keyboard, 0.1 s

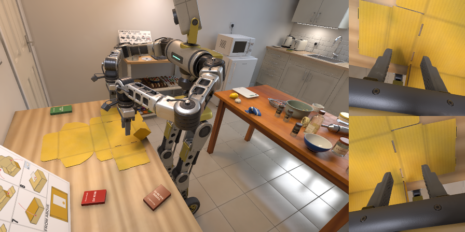R -296 499 905, -4 100 -1, -46 -1 89, 50. L -170 499 663, -3 100 -2, -47 1 88, 50. Base. Camera 1466, 5 53 85, 100 -10 0

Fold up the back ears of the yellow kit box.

R> a22 r1 s1 k1 l1 L> a14 r1 s17 i1
